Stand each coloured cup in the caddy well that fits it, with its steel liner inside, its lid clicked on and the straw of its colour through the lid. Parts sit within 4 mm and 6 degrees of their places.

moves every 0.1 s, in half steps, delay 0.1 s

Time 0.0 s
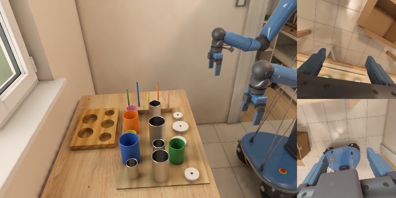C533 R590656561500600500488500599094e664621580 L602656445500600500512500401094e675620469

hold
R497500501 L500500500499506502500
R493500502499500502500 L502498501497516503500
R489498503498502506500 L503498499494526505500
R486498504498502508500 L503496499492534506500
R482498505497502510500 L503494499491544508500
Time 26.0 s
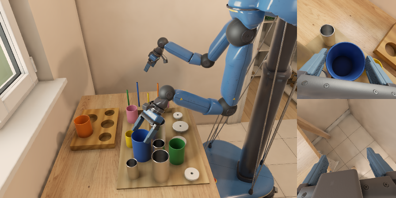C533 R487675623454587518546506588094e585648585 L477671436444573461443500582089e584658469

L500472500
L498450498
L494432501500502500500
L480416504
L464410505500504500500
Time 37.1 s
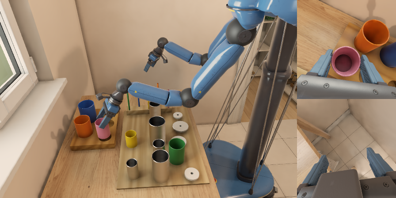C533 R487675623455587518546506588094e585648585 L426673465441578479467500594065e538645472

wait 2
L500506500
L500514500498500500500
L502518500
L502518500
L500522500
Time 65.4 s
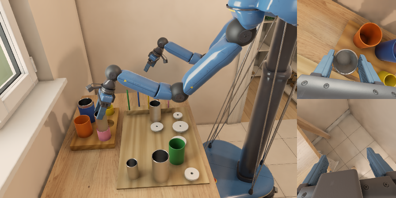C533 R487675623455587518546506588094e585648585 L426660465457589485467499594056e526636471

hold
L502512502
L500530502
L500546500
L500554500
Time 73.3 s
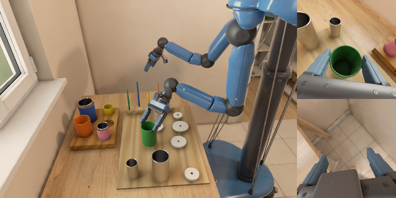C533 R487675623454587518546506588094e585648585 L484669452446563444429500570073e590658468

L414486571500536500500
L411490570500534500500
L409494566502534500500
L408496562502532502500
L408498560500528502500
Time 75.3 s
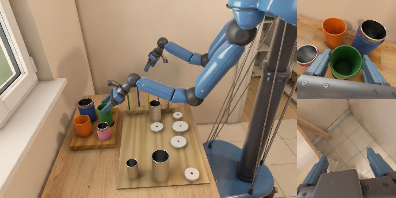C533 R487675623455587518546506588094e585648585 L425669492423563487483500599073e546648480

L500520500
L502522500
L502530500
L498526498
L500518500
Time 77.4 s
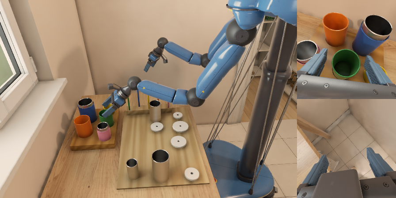C533 R487675623455587518546506588094e585648585 L427671490424563486482500598088e548649479

L555486435501488496500
L567498422501486494500
L568502418501484494500
L568500418502484491500
L568494418502484491500
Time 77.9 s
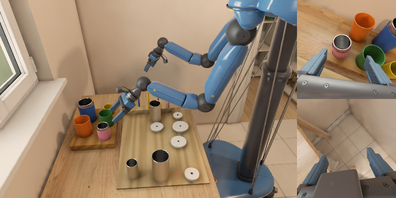C533 R487675623454587518546506588094e585648585 L443669471429567479471500596088e559654474

L568490418502482491500
L568490418502480491500
L568490418502478491500
L568490418502478491500
L568490418502478491500
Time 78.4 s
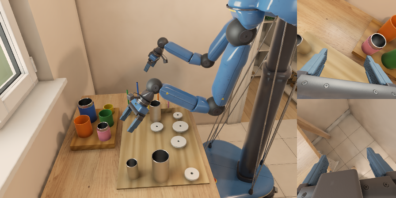C533 R487675623454587518546506588094e585648585 L464666447440574468453499588088e571657469

L570492416504476491500
L568492416505474493500
L568494418505474493500
L568492418505474493500
L570490416503472493500
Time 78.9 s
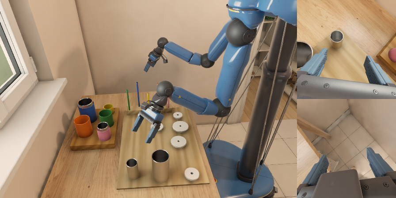C533 R487675623454587518546506588094e585648585 L481664426452579461435499576088e576657467

L565492423503474493500
L556494432503478495500
L545494445502480498500
L535498457502484498500
L523502471500490498500
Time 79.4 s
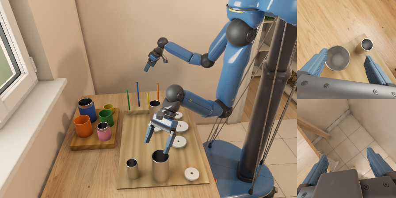C533 R487675623454587518546506588094e585648585 L497662407465582454420499560088e577657465

L513506483500494498500
L507508493
L504504497500498500500
hold
hold
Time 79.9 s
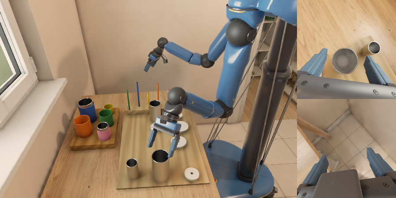C533 R487675623454587518546506588094e585648585 L499664405467582453418500558088e578657465

L498510498
L497522496
L500526498
L500524500
L500520500
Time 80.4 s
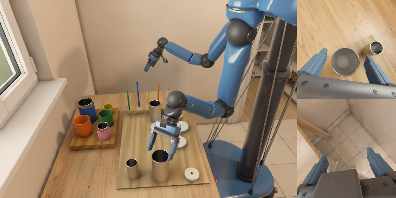C533 R487675623455587518546506588094e585648585 L499668404467582453418500558088e579658466

L500516500500500500460
L500514500500500500460
L500508500500500500460
L500502500
L500500500500500500460
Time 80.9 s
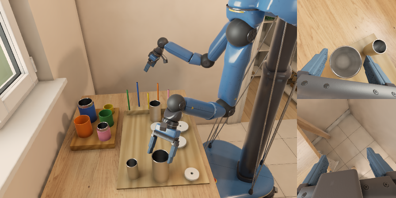C533 R487675623455587518546506588094e585648585 L499672404467582453418500558073e581658467

L500500500500500500460
L500500500500500500490
L500500500500500500490
L500500500500500500490
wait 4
L500486502
L499470504500502500500
L488456512500506502500
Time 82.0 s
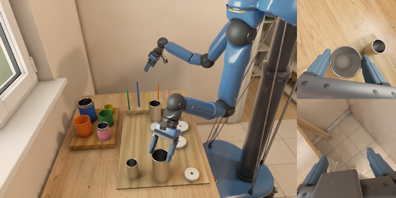C533 R487675623455587518546506588094e585648585 L498670405467582453419500558073e581658467

L475448527500510502500
L454450549498518500500
L436460569498526500500
L427470577500528500500
L423476576502528500500
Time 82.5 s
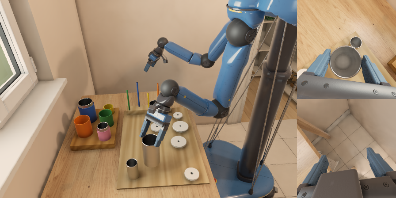C533 R487675623455587518546506588094e585648585 L485658419459582460431501572073e570656464

L420472570502526500500
L421468568500526500500
L418464564500524502500
L418462560500522502500
L417462558500520500500
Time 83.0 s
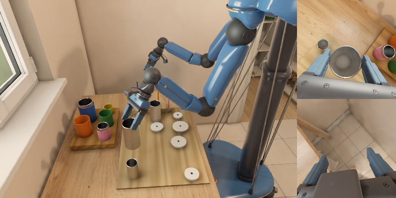C533 R487675623455587518546506588094e585648585 L464650436451582470448500585073e556653464

L415462557500518500500
L413464555500518502500
L412468553500516502500
L410472552500516502500
L408476552500514500500
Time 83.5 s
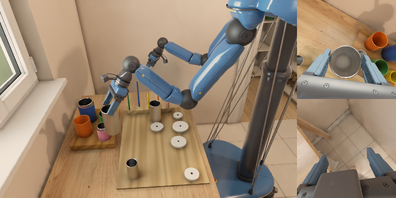C533 R487675623455587518546506588094e585648585 L440641452447582478463500593073e536643467

L408480552500514500500
L408482550500512502500
L407486548500512502500
L409488548500512502500
L418492542500508502500
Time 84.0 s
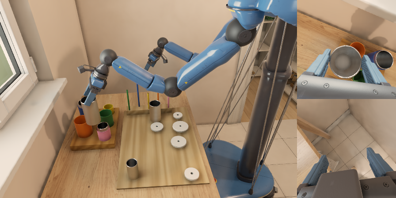C533 R487675623455587518546506588094e585648585 L413637466445582485475501597073e518628472

L433498535500506500500
L448502526500506500500
L463506517
L478508510500502502500
L489508504
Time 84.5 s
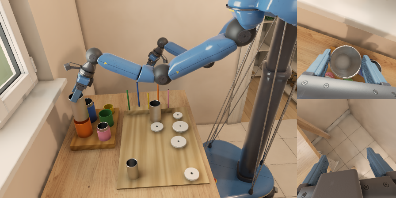C533 R487675623455587518546506588094e585648585 L397638475444582488480501598073e507612476

hold
hold
L502498500
hold
L502500500
L502506500
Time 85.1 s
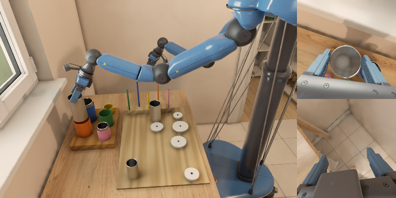C533 R487675623455587518546506588094e585648585 L397639475444582488480500598073e506612476

L502512500502500500500
L500516500
L500516500
L502512500
L502508500
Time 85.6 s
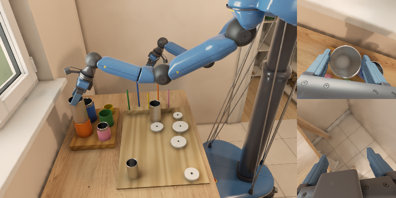C533 R487675623455587518546506588094e585648585 L397643475444582489480500598073e507613475

L500504500
hold
hold
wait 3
L502494502
hold
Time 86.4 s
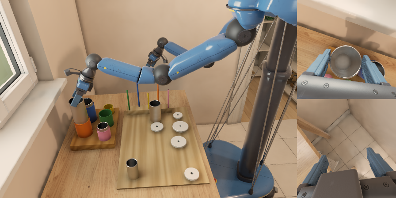C533 R487675623455587518546506588094e585648585 L397644475444582489480500598073e507613475

hold
hold
L502512500
L502530500
L500546500
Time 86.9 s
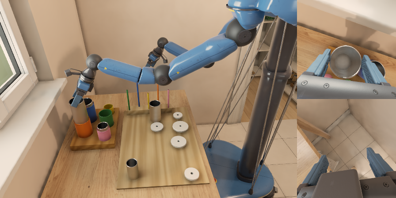C533 R487675623455587518546506588094e585648585 L397646475444582489480500598073e508614475

L502556500
L502564500
L502566500
L502556500
L502546500
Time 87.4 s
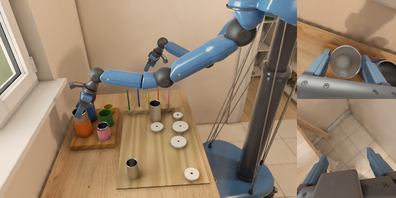C533 R487675623455587518546506588094e585648585 L397663475444582489480500598073e509617475

L502532500
L502522500500500500515
L502512500
L502506500
hold
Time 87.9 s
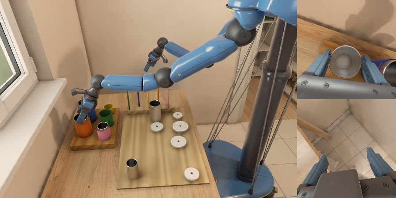C533 R487675623455587518546506588094e585648585 L397671475444582489480500598073e510617475

hold
hold
L500502500
hold
hold
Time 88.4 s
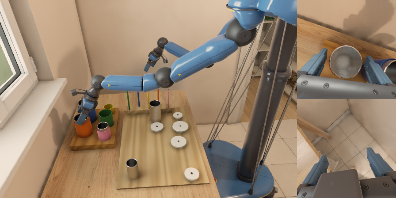C533 R487675623455587518546506588094e585648585 L397671475444582489480500598088e509617475

hold
L502480500
L504462501
L522460506
L545466514
L573484521500502500500
